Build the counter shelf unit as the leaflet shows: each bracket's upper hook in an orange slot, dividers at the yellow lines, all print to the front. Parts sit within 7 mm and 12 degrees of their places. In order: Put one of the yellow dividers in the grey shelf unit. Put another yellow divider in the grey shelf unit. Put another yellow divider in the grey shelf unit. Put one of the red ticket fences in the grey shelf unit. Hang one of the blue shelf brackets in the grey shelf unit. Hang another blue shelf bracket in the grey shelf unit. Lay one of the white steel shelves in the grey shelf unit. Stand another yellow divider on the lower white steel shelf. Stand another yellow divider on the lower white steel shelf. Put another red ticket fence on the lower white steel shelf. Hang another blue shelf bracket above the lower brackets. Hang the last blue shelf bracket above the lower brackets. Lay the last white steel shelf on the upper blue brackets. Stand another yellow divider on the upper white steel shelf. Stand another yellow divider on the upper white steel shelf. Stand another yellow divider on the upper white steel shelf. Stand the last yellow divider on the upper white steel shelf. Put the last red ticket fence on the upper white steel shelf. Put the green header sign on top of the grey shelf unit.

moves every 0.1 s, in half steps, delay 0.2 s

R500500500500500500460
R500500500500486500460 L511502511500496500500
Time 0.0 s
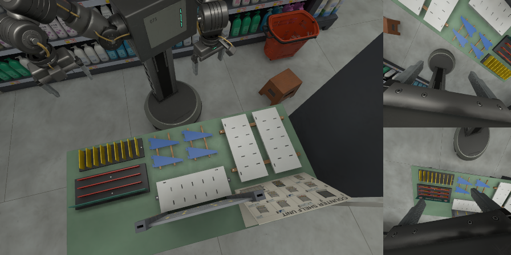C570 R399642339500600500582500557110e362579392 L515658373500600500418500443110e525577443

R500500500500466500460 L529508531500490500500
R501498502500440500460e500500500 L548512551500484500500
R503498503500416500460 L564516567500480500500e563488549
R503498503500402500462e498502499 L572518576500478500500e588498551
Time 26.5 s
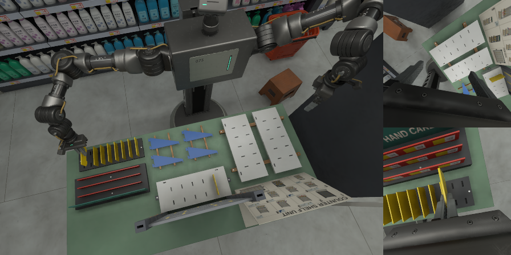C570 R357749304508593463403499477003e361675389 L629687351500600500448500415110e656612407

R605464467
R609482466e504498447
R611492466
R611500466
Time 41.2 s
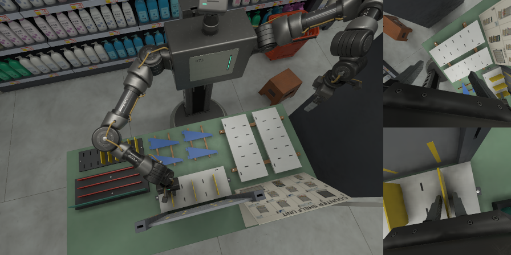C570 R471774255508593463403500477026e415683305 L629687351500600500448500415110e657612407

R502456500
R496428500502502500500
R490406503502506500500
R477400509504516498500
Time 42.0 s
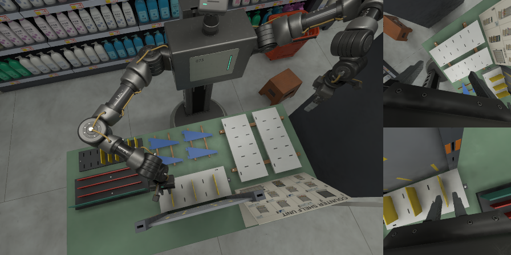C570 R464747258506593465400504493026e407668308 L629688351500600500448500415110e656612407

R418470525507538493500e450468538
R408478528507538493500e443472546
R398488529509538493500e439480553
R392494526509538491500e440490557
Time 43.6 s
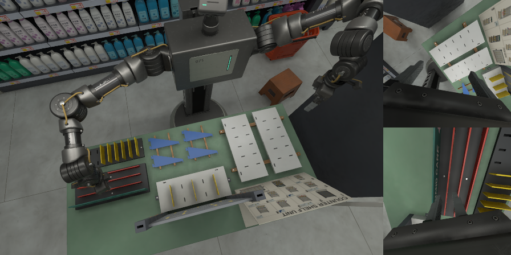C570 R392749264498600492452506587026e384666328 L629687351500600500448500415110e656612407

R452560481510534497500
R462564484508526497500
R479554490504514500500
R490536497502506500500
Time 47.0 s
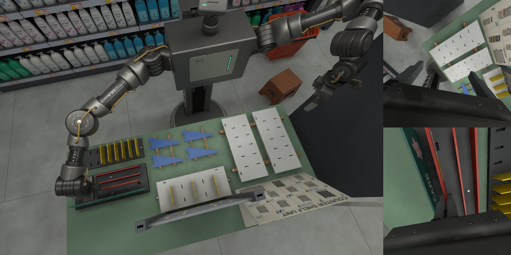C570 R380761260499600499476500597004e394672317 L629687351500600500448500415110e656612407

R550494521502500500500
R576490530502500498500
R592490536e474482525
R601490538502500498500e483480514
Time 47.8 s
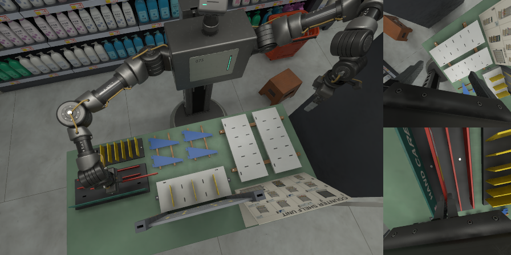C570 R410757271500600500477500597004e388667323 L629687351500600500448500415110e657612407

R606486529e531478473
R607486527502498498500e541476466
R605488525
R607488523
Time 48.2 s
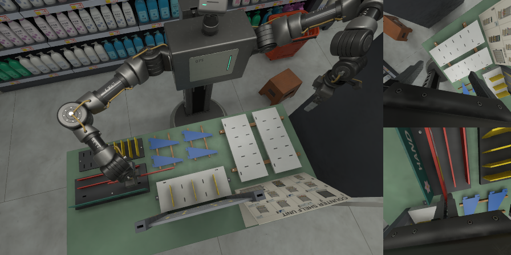C570 R432755277500600500476500597004e394663318 L629687351500600500448500415110e657612407

R607492519500500500500
R608496515e572484454
R610500510e583476453
R609504504e592488454
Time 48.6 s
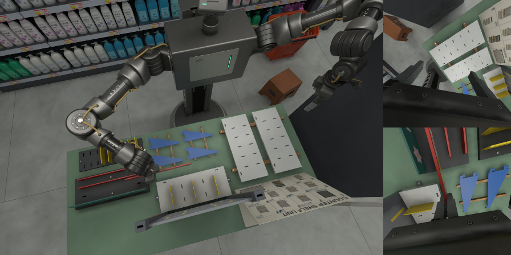C570 R455753281500600500476500597004e406661309 L629687351500600500448500415110e657612407

R606512497e592504458
R604526491e592520462
R595538484e593526468
R575556484498502500500
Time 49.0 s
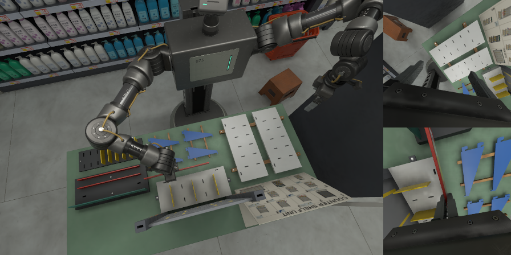C570 R477756281500600501476499597004e426661300 L629688351500600500448500415110e657612407

R553566486
R527560491
R508542497e508540499
R498522500e498524500
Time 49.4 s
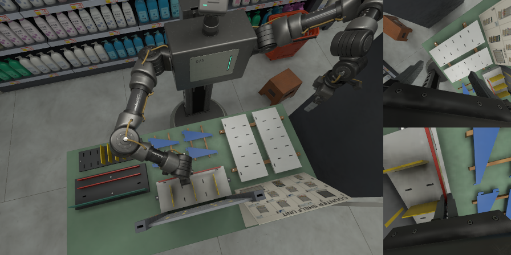C570 R489768278499600500477499597004e439670296 L629688351500600500448500415110e656612407

hold
hold
hold
R498512498
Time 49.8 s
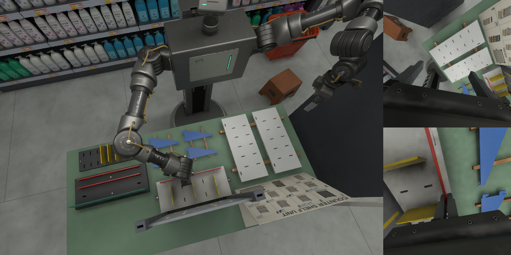C570 R489771278500600500477500597004e439673296 L629687351500600500448500415110e657612407

R496522498
R498526500
R500520498
R500512500
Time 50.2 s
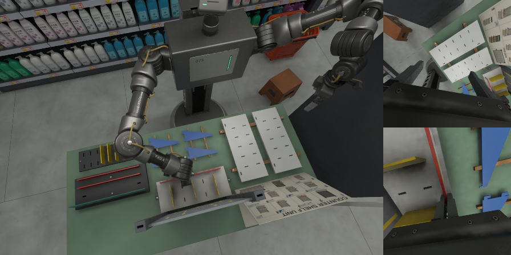C570 R489775278500600500477500597004e439675296 L629687351500600500448500415110e657612407

hold
hold
hold
R500504500500500500522
hold
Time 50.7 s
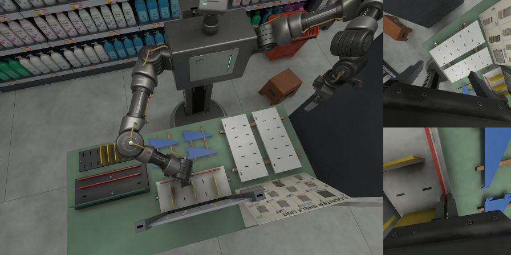C570 R489776278500600500477500597004e440676296 L629687351500600500448500415110e657612407

hold
hold
hold
hold
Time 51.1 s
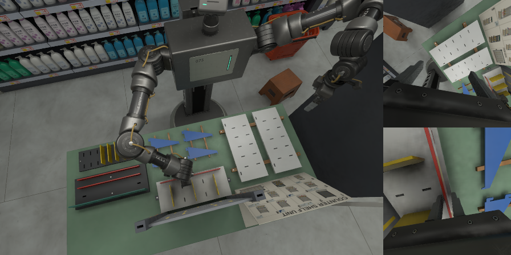C570 R489776278500600500477500597026e440676296 L629688351500600500448500415110e657612407

R500484502
R500456500
R502430504500500502500
R505412512500502504500
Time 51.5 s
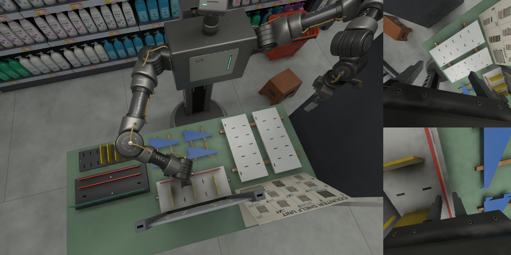C570 R489772278500600500477500597026e439674296 L629687351500600500448500415110e657612407

R515412531499504508500e524424499
R530426559498508516500e558412498
R543454582498512522540e600424499
R550482593497514528540e631444502
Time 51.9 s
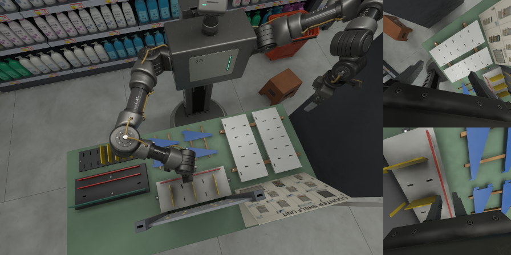C570 R492755284494600499480500598026e443659296 L629687351500600500448500415110e656612407

R550514595497516528540e648480508
R548538591497514526540e651504516
R543558584498510522500e637532520
R537572568500508516500e611558520
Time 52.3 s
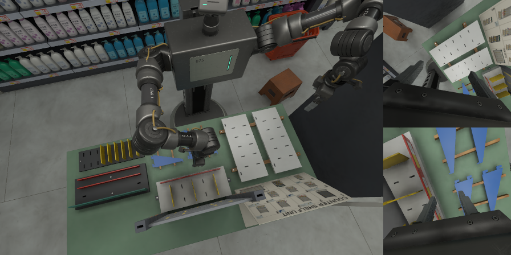C570 R503756303475597497490500600069e472653298 L629688351500600500448500415110e656612407

R527572549499506510500
R515560527501502506500
R505538512500500502500
hold
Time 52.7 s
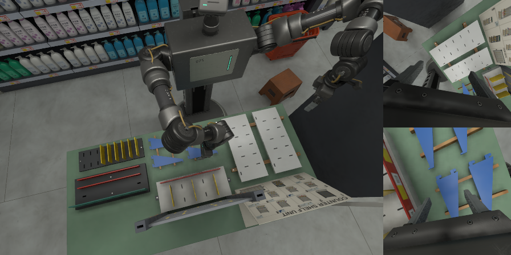C570 R509770314466594498494500600080e489665301 L629688351500600500448500415110e656612407

hold
hold
hold
R500516498
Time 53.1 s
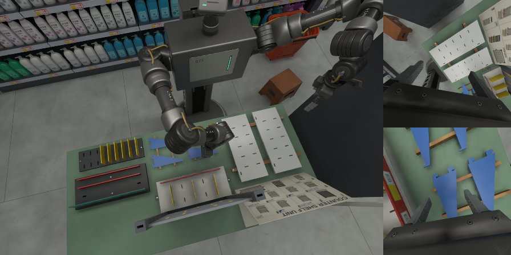C570 R509772315466594498494500600080e490667301 L629687351500600500448500415110e656612407

R500532498
R500540500
R502538500
R500534500
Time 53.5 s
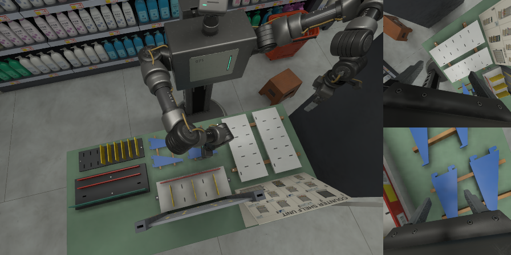C570 R509778314466594498494500600080e491671301 L629687351500600500448500415110e656612407

R500528500
R500516500
hold
hold
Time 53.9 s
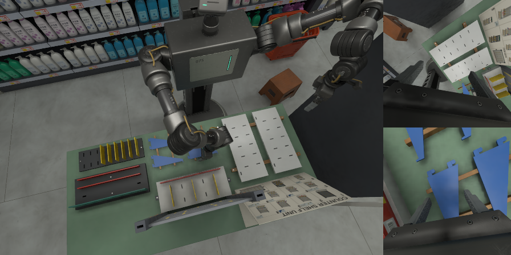C570 R509783314466594498494500600080e491676302 L629687351500600500448500415110e656612407

R500500500500500500460
R500500500500500500460
R500500500500500500460
R500498500500500500460
R500498500500500500460
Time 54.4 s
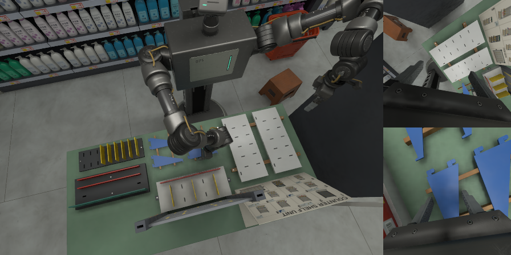C570 R509784314466594498494500600055e491676302 L629687351500600500448500415110e656612407

R500500500500500500490
R498500500500500500490
R498500500500500500490
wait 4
R502470500500500498500
R504442498498498496500e491446495
R509422489495490487500
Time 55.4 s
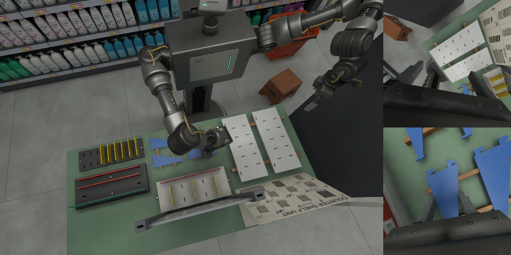C570 R509783314466594498494500600054e491675301 L629688351500600500448500415110e656613407

R514422482490482479500
R520432478489478473500
R522450478489478471500
R522464478487476471500
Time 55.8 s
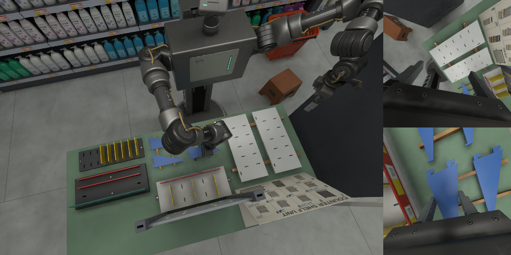C570 R511768312477597490485507599054e483660299 L629687351500600500448500415110e656613407

R522470480487476471500
R522472480487476471500
R522476482487478471500
R522478482487478471500
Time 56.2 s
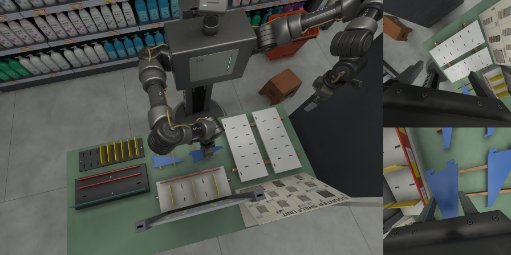C570 R516760307501598479471520594054e472655297 L629688351500600500448500415110e656613407

R522478484487476471500e429508491
R523478486487476469500e425514494
R523480488487476469500
R521482490487476471500
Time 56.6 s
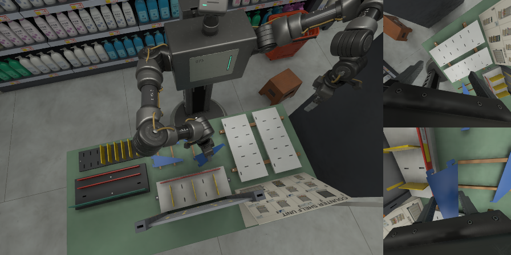C570 R521755303525593472462536585054e458656296 L629687351500600500448500415110e657612407

R521482490487478471500
R521480494487478469500
R522478498485478469500
R522478502485476469500
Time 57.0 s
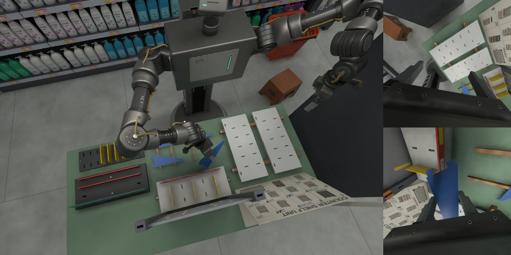C570 R526752301548582470458552574054e439666296 L629687351500600500448500415110e657613407

R523480506485478469500
R523482506482478468500
R523484508482480468500
R523488504482480468500
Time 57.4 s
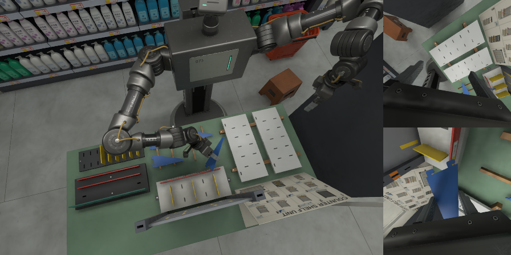C570 R530747301569566471460569561054e423681301 L629687351500600500448500415110e656613407

R524492499480480468500e467570532
R523496490480482468500
R522500484481482470500
R520502476481482470500
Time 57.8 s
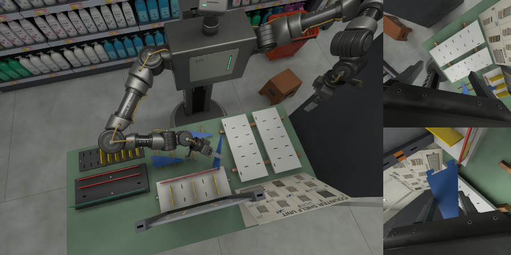C570 R535745301585546474469584545054e415695307 L629687351500600500448500415110e657612407

R521502468480482468500
R523504455480482468500
R526504445481482472500
R527502429486486477500
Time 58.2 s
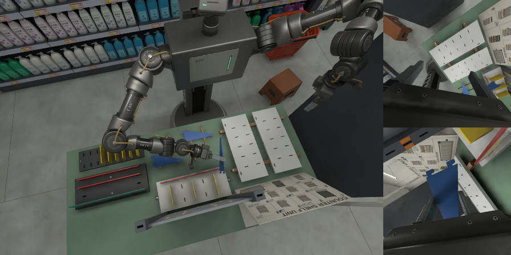C570 R539746295596522482483594529054e416705310 L629687351500600500448500415110e656612407

R524502419490490485500e551512485
R517502432495496492500
R511498455
R506498477
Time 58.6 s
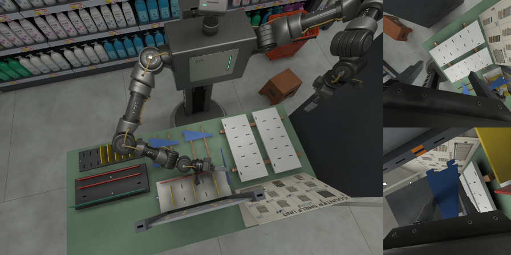C570 R545746280599507490495598519054e426708308 L629687351500600500448500415110e656612407

hold
hold
hold
R502500496
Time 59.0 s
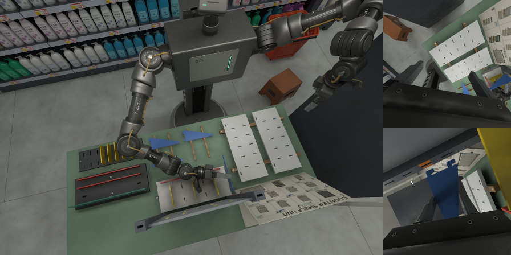C570 R546746276599507489496598519054e427708308 L629687351500600500448500415110e657612407

R505498491
R505498489
R503498492
R501498492
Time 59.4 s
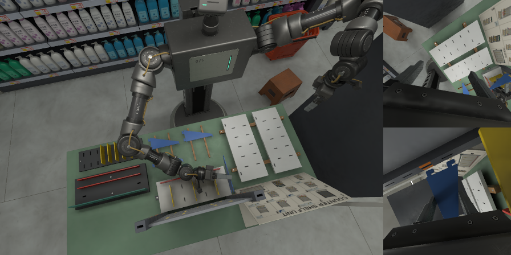C570 R546746274599507489495598519054e428709307 L629687351500600500448500415110e657612407

R501498494
hold
R500500498
R500498496
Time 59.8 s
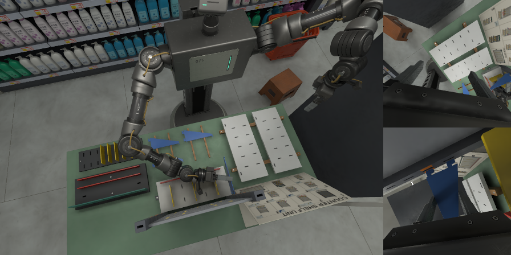C570 R547746273599507489495598519054e429709307 L629687351500600500448500415110e657612407

R502498496
R502498496
R502500496
hold
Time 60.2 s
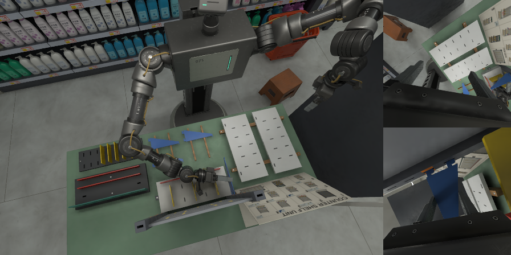C570 R547746272599507489495598519054e429709307 L629687351500600500448500415110e657612407

hold
hold
R499498494502500500500
R499498488
R501498488
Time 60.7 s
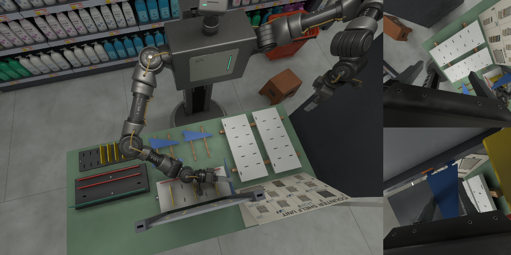C570 R547746271599507489495598519054e430709307 L629687351500600500448500415110e657612407

R501500492
R502504496
R500510500
R500514500498500498500
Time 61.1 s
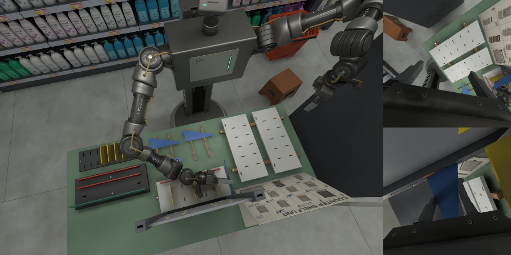C570 R547746269599507490495598520054e431709306 L629687351500600500448500415110e657612407

R500516500
hold
R500502500
hold
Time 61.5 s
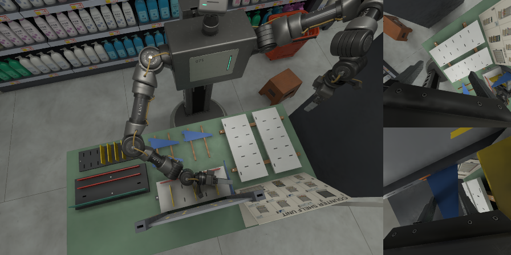C570 R547749269599505490496598518054e432711307 L629687351500600500448500415110e657612407

hold
R500502500500500500516
hold
hold
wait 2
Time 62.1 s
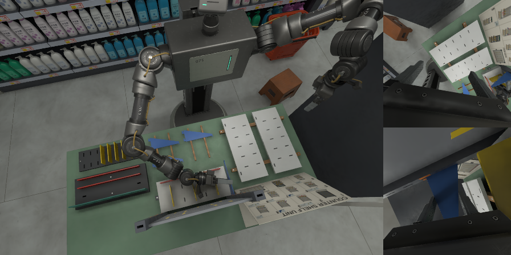C570 R547749269599505489497598518065e432711307 L629687351500600500448500415110e657612407

hold
R486496501
R460488504500502502500
R437476509505506508500
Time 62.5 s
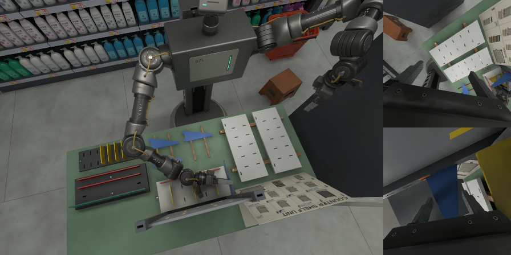C570 R546749270599506490496598518070e431711307 L629688351500600500448500415110e657612407

R423462512510512515500e412438507
R419454515514516521500e407420510
R421450516517520524500e411414515
R427452518517520526500
